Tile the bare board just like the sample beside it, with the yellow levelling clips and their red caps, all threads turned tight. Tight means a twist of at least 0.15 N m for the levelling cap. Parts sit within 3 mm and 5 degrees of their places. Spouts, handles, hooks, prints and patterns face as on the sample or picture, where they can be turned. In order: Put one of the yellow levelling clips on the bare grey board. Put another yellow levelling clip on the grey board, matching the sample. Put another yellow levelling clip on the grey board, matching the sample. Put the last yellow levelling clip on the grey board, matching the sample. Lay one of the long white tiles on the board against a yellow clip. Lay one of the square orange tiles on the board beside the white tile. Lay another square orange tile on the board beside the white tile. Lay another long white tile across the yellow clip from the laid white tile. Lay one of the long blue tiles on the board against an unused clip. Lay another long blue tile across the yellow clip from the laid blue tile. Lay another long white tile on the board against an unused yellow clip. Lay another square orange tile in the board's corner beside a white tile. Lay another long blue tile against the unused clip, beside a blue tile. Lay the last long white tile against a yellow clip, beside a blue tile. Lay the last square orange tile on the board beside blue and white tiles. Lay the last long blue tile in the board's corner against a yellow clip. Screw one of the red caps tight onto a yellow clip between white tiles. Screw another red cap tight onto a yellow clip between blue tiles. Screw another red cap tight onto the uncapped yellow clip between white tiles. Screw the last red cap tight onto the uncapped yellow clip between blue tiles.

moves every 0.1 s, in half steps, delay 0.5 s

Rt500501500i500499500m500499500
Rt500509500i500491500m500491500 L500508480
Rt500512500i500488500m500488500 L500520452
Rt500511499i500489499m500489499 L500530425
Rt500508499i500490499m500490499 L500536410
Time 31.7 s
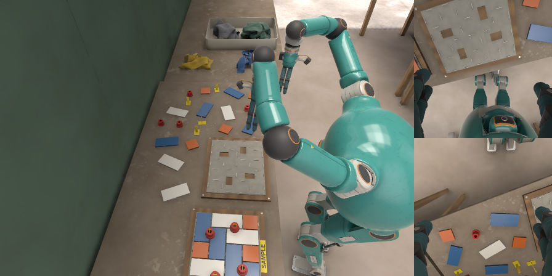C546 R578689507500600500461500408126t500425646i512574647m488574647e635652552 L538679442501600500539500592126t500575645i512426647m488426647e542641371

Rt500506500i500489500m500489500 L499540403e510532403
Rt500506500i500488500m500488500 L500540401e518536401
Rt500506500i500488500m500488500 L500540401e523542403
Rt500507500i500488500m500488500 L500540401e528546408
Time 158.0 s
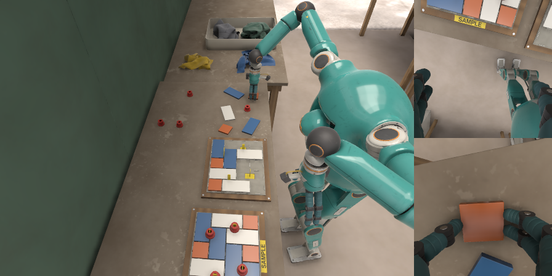C546 R552749562502600498479499402050t500466645i512533646m488533646e607645582 L561682354501600500490500599126t500575645i512426647m488426647e618645311

R493482418502536499500
R493490413500536500500
R493492412499536503500
R493496412501536502500
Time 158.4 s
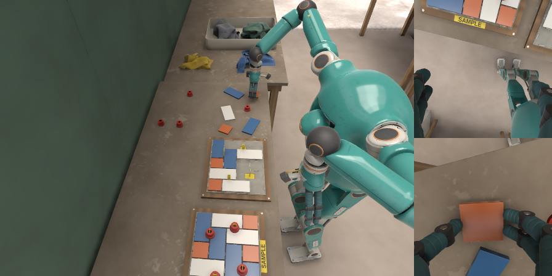C546 R551744559502600498471499404050t500465646i512533646m488532646e608643582 L561682354501600500490500599126t500575645i512426647m488426647e618645311

R493498412500538500500e436536493
R493498412500538500500
R491498412500536500500
R493502413500536500500
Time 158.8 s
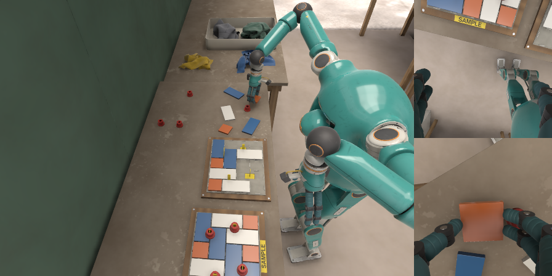C546 R550739542501600498448499415050t500465646i512533646m488532646e603646582 L561682354501600500490500599126t500575645i512426647m488426647e618645311

R493500412501536502500
R493500412501536502500
R493500412500538500500
R493500412500538500500e420534439
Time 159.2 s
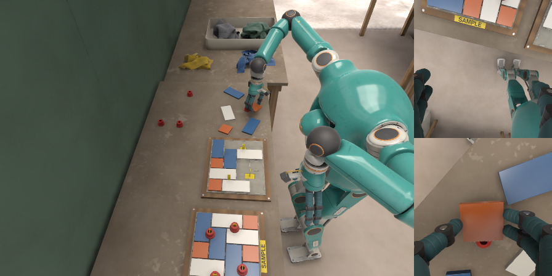C546 R548738523500600499427499432050t500465646i512533646m488532646e590654581 L561682354501600500490500599126t500575645i512426647m488426647e618645311

R493502412501536502500e423530431
R493502412501536502500e430530427
R493500413498536501500e437528422
R494502415500536500500e443526422
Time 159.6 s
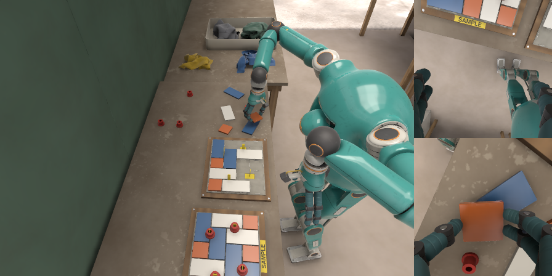C546 R547738504499600499412499453050t500465646i512533646m488532646e572664573 L561682354501600500490500599126t500575645i512426647m488426647e618645311

R493504420500534500500e452524422
R493504432501528502500e464516434
R497508450500520500500
R499504473498510501500
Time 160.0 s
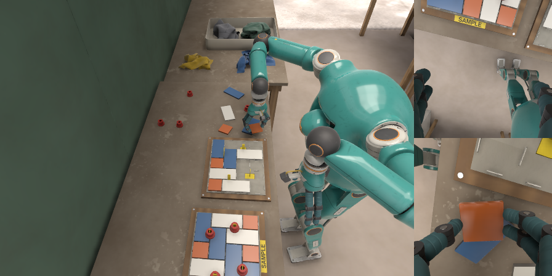C546 R546739484499600500402499479050t500465646i512533646m488532646e555672559 L561682354501600500490500599126t500575645i512426647m488426647e618645311

hold
hold
R500500500500500500500
hold
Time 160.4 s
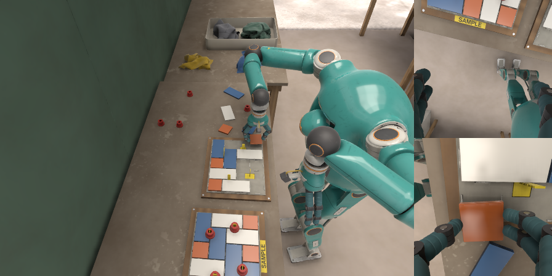C546 R544739467499600500400499504050t500465646i512533646m488532646e545677542 L561682354501600500490500599126t500575645i512426647m488426647e618645311

hold
R499506503501500497500
R499512503
R500514500501500497500
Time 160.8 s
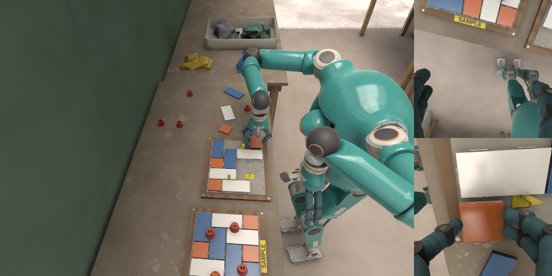C546 R544740464499600500400499508050t500465646i512533646m488532646e543678539 L561682354501600500490500600126t500575645i512426647m488426647e618645311

R502514499
R502512499
R500508500
R500506500
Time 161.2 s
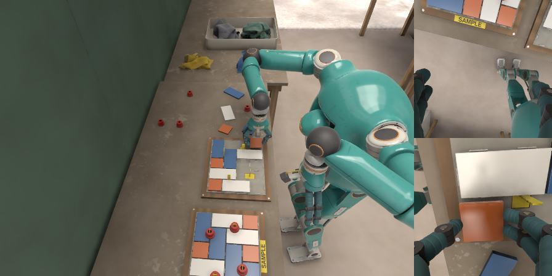C546 R544740464500600500400500508050t500465646i512533646m488532646e543678539 L561682354501600500490500599126t500575645i512426647m488426647e618645311

R500504500
hold
hold
hold
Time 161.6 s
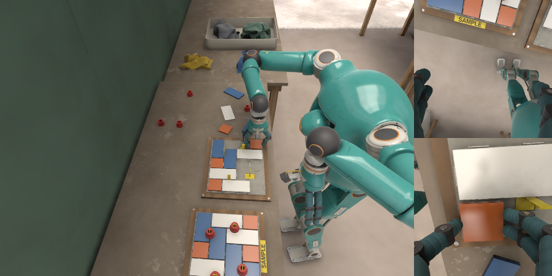C546 R544743464501600501400501508050t500465646i512533646m488532646e543680538 L561682354501600500490500599126t500575645i512426647m488426647e618645311

hold
R501500502
hold
hold
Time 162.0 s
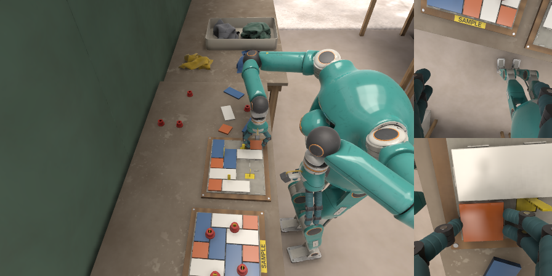C546 R544744464501600501400501508050t500465646i512533646m488532646e543680538 L561682354501600500490500599126t500575645i512426647m488426647e618645311

Rt500504499i500497500m500496500
Rt500499500i500499500m500499500
Rt500498500i500501500m500501500
R500498500t500497500i500503500m500503500
R500494500t500497500i500504500m500504500
R501488502t500494500i500507500m500507500
R499480515500496500500
R494474532500492500500t500497500
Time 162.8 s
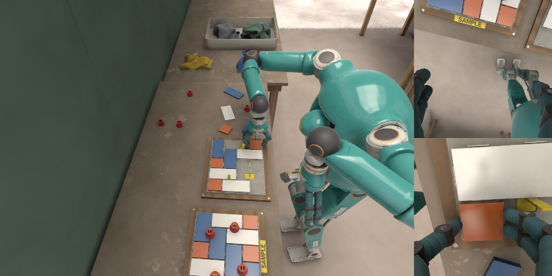C546 R544744464501600501400501508051t500464645i512533646m488533646e543680539 L561682354501600500490500599126t500575645i512426647m488426647e618645311

R489478561500484500500i500502500m500502500
R485488586499478498500
R484494599499476498500
R483496603500476500500
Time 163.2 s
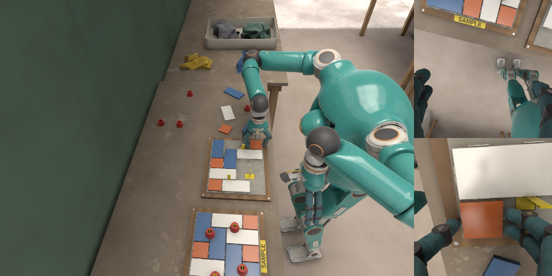C546 R544743464501600501400501508059t500460646i512537647m488537646e543680539 L561682354501600500490500599126t500575645i512426647m488426647e618645311

R483498603500474500500
R483500603500474500500
R481500604500474500500
R481498604500474500500
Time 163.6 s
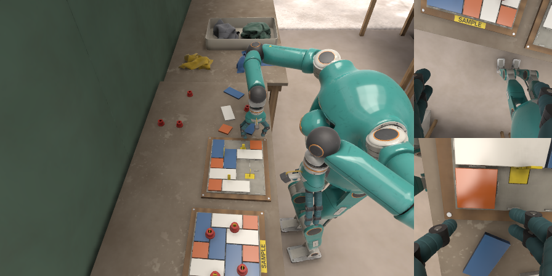C546 R542739476501600501400501497066t500458646i512541646m488541646e549675551 L561682354501600500490500599126t500575645i512426647m488426647e618645311

R483498603500474500500e569458541
R483500603500474500500
R483500603500474500500
R483500603500474500500
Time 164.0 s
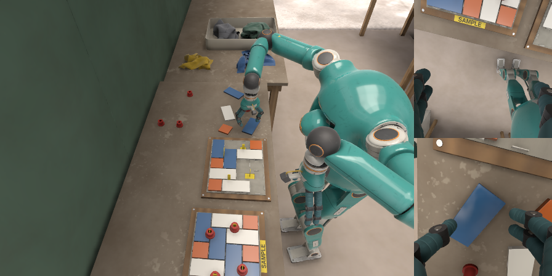C546 R538738499500600500402500479066t500458646i512541646m488541646e565668568 L561682354501600500490500599126t500575645i512426647m488426647e618645311

R481500604500474500500
R483502603500474500500
R483504603500474500500
R482504601500474500500
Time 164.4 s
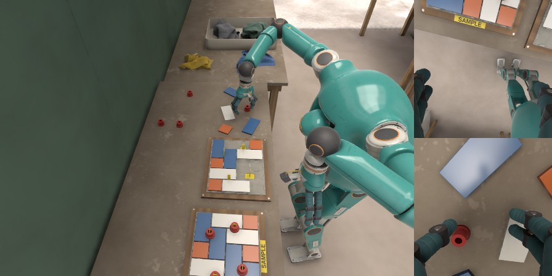C546 R534738522500600500408500460066t500458646i512541646m488541646e580660578 L561682354501600500490500599126t500575645i512426647m488426647e618645311

R484506594500476500500
R486510581501478502500
R490516563501482502500
R492518545500488500500
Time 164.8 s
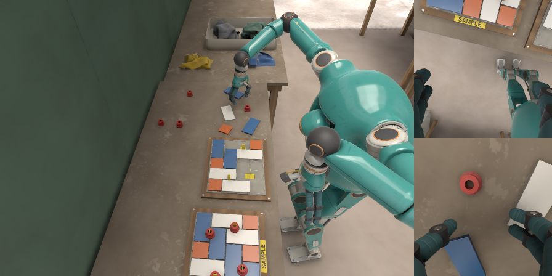C546 R530738544500600500417500444066t500458646i512541646m488541646e591655581 L561682354501600500490500599126t500575645i512426647m488426647e618645311

R495514523500494500500
hold
hold
hold
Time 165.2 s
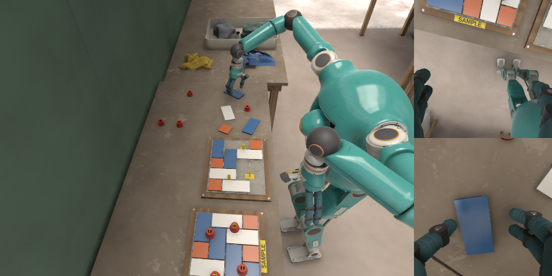C546 R526740565499600499429499430066t500458646i512541646m488541646e594654582 L561682354501600500490500599126t500575645i512426647m488426647e618645311

hold
hold
R496510501500498500500t500503500i500498500m500498500
R494522500498498501500t500506500i500495500m500495500
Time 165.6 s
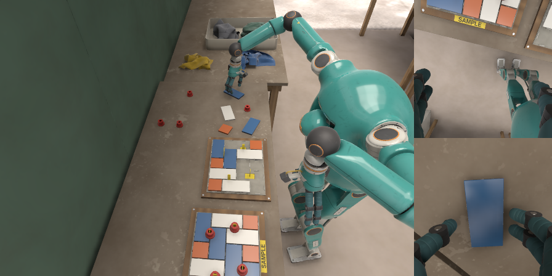C546 R525743571499600499433499426066t500458646i512541646m488541646e594655582 L561682354501600500490500599126t500575645i512426647m488426647e618645311

R496528499t500502500i500498500m500498500
R496526501t500499500
R498522501i500501500m500501500
R500514500i500501500m500501500
R500506500
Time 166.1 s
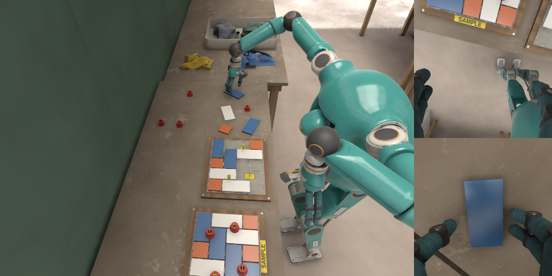C546 R525743571499600499433499426066t500458646i512541646m488541646e594655582 L561682354501600500490500599126t500575645i512426647m488426647e618645311

hold
Ri500501500m500501500
hold
Rt500504500i500496500m500496500
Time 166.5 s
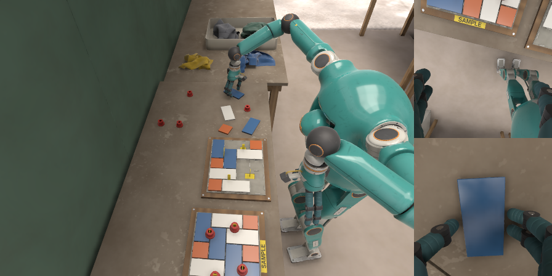C546 R524749571499600498433498425061t500460646i512538646m488538646e592658582 L561682354501600500490500599126t500575645i512426647m488426647e618645311

Rt500505500i500495500m500495500
hold
Rt500505500i500495500m500495500
Rt500505500i500495500m500495500
Rt500505500i500495500m500495500
Rt500505500i500495500m500495500
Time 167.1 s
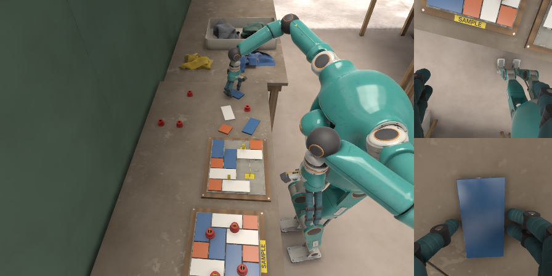C546 R524749571499600499433498425061t500460645i512538646m488538646e591658582 L561682354501600500490500599126t500575645i512426647m488426647e618645311

Rt500501500i500495500m500500501
Rt500504500i500498500m500498500
Rt500507499i500496499m500496499
Rt500511498i500495499m500494499
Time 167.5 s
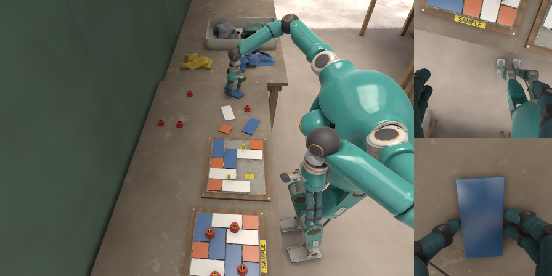C546 R524749571499600499433498425054t500463646i512533646m488533646e591658582 L561682354501600500490500599126t500575645i512426647m488426647e618645311

hold
R502506499i500494499m500494499
Rm500493499
hold
R502504499
R502488499
R501470496497504499500
R499446484498510501500
R501436466499512503500
R501440441499516503500
R500450415498518501500
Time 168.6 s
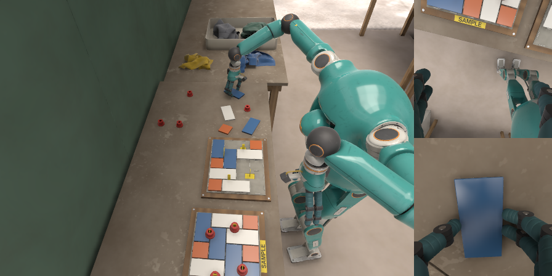C546 R524749571499600499433498425050t500464645i512531646m488531646e592658582 L561682354501600500490500599126t500575645i512426647m488426647e618645311

R500464403498518501500
R500476396499518503500e472504493
R499488394499518503500e462506488
R499494394499520503500e457514487
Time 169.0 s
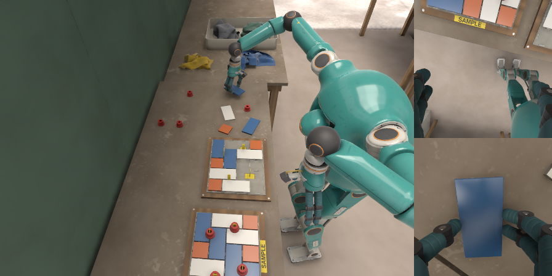C546 R524739567498600498429497429050t500464645i512531646m488531646e594654582 L561682354501600500490500599126t500575645i512426647m488426647e618645311

R501500394498520501500
R499498394498518501500
R501500392499518503500
R501500392497520503500
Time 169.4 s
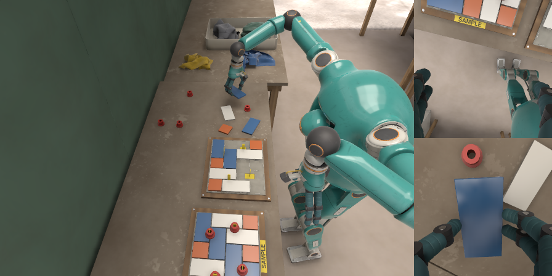C546 R524731547496600497420495440050t500464645i512531646m488531646e591653581 L561682354501600500490500599126t500575645i512426647m488426647e618645311

R501500394497520503500
R501500394499518503500e426522445
R499500392499518503500
R499500392499520503500
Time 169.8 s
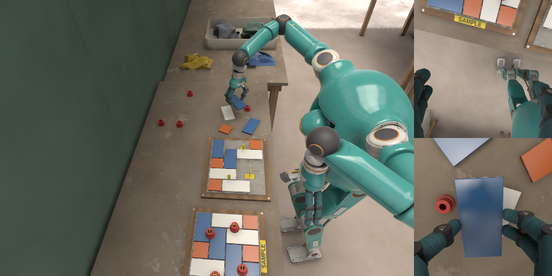C546 R525730524495600497413494451050t500464645i512531646m488531646e580658577 L561682354501600500490500599126t500575645i512426647m488426647e618645311

R501500394499520503500
R501498394499518503500
R501500394499518503500
R499500394499520504500
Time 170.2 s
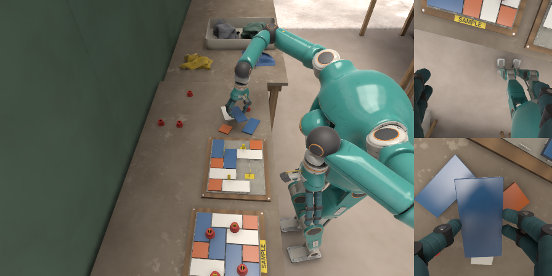C546 R525730500492600497407492464050t500464645i512531646m488531646e565664568 L561682354501600500490500599126t500575645i512426647m488426647e618645311

R501500392499520504500e451506396
R501500392499518503500e461502393
R501502394499518503500
R500504396499518504500
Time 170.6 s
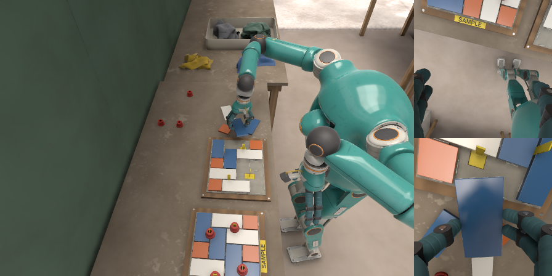C546 R525730477490599497403490478050t500464645i512531646m488531646e550669551 L561682354501600500490500599126t500575645i512426647m488426647e618645311

R501516406501516504500
R500526422499514503500
R500536451499510503500
R500540477499506503500
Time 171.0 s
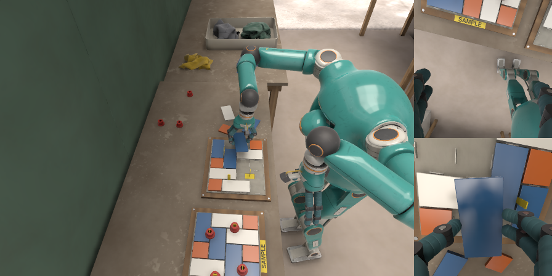C546 R525730454488599499401488492050t500464645i512531646m488531646e539671529 L561682354501600500490500599126t500575645i512426647m488426647e618645311

R500526494
hold
R500500500500500500500
hold
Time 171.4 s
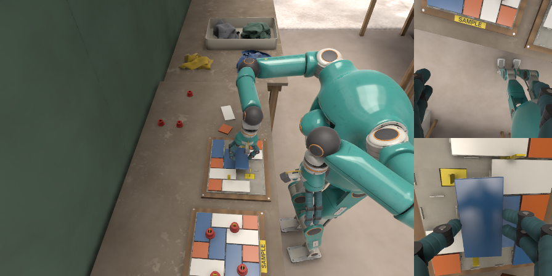C546 R525733433486599501401486504050t500464645i512531646m488531646e536674508 L561682354501600500490500599126t500575645i512426647m488426647e618645311

hold
R505504496499500498500
R510508492497502499500
R508512493
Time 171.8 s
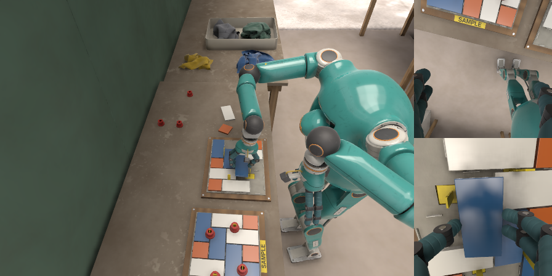C546 R525739430485599501401485507050t500464645i512531646m488531646e536678505 L561682354501600500490500599126t500575645i512426647m488426647e618645311

R506514498
R503512501
R502508499
R502504499
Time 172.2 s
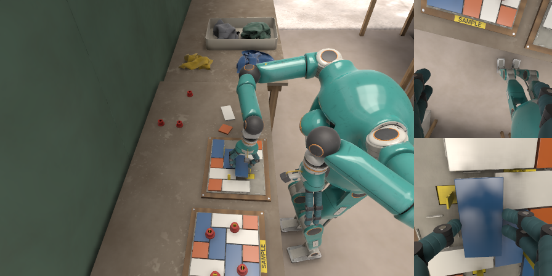C546 R526739430486599501401486507050t500464645i512531646m488531646e536678504 L561682354501600500490500599126t500575645i512426647m488426647e618645311

R502504499
hold
hold
hold
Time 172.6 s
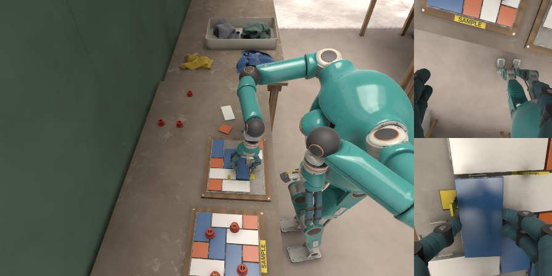C546 R527742429486599500401486508050t500464645i512531646m488531646e537680504 L561682354501600500490500599126t500575645i512426647m488426647e618645311

R500498500t500505499i500497499m500496499
Rt500499500i500499500m500499500
R500496500t500498500i500501500m500502500
Rt500498500i500503500m500503500
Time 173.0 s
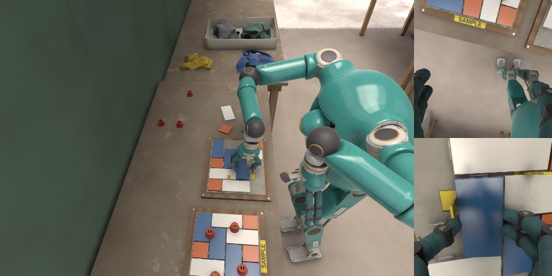C546 R527743429486599500401486508050t500464645i512532646m488531646e537680504 L561682354501600500490500599126t500575645i512426647m488426647e618645311

R500494500t500497500i500504500m500504500
R499488503t500495500i500509500m500509500e498486501
R498472511499498498500t500496500
R497460527501496497500
R493460558501494496500
R490470586501494496500
R487482604501494496500
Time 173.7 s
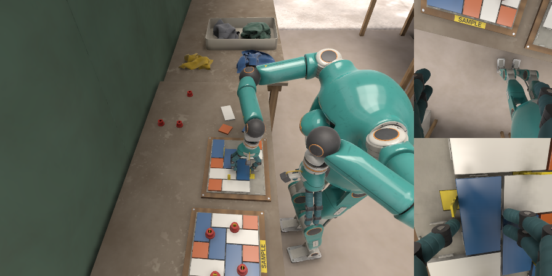C546 R527742429486599500401486508055t500461645i512534646m488534647e537680504 L561682354501600500490500599126t500575645i512426647m488426647e618645311

R488490610501492496500
R486494611501492496500e530484606
R486496611501492496500e537482599
R486498611501492496500e542486596
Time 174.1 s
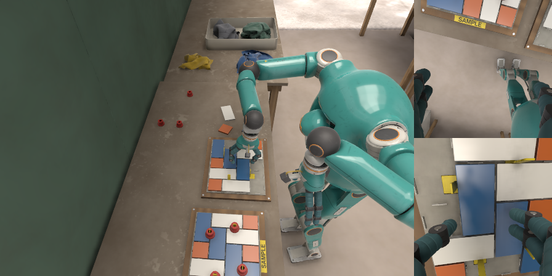C546 R526735435488599500401488505066t500458645i512541646m488541647e536675511 L561682354501600500490500599126t500575645i512426647m488426647e618645311

R488502610501492496500e548488589
R487500610501492496500
R486498611501492496500
R486504611502492495500
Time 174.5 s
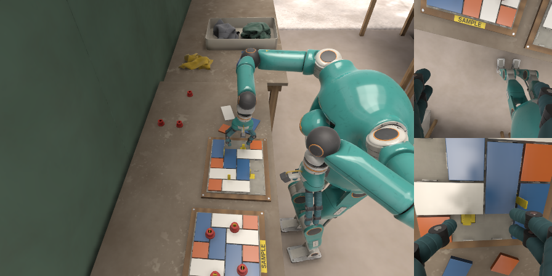C546 R523732459490600499400490500067t500458645i512541646m488541647e541673533 L561682354501600500490500599126t500575645i512426647m488426647e618645311

R486504611501492496500
R486508611501492496500
R487512608501492496500
R487522598501492497500
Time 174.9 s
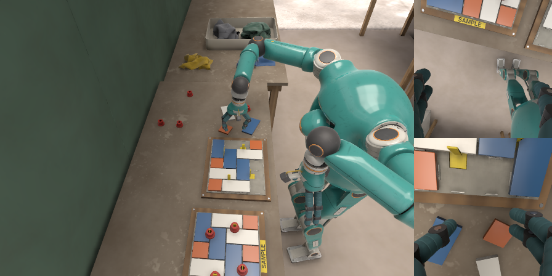C546 R520732483493600499400493494067t500458645i512541646m488541647e551669554 L561682354500600500490500599126t500575645i512426647m488426647e618645311

R489530584501492497500
R493538558503494497500e517500513
R497540533501496497500
R499526515
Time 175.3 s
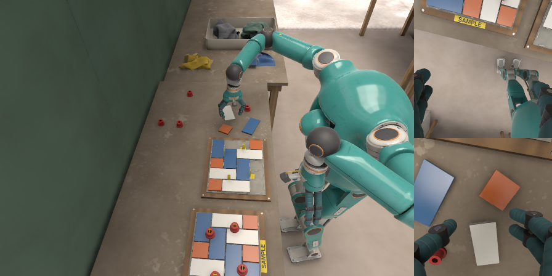C546 R517733507496600499401496488067t500458645i512541646m488541647e564666567 L561682354501600500490500599126t500575645i512426647m488426647e618645311

R499508504
hold
hold
R497510499t500501500
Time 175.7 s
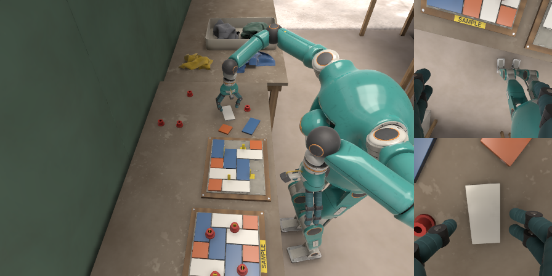C546 R515739525499600499402499482067t500458645i512541646m488541647e572665573 L561682354501600500490500599126t500575645i512426647m488426647e618645311

R497520499498500501500t500504500i500497500m500497500
R497526499t500502500i500498500m500498500
R497526499t500503500i500497500m500497500
R500520500t500499500i500499500m500499500
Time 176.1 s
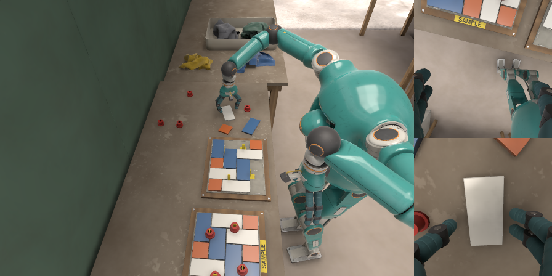C546 R515742527499600499402499481067t500458645i512541646m488541647e572666573 L561682354501600500490500599126t500575645i512426647m488426647e618645311

R500512500t500499500
R500506500t500499500i500501500
Rm500501500
hold
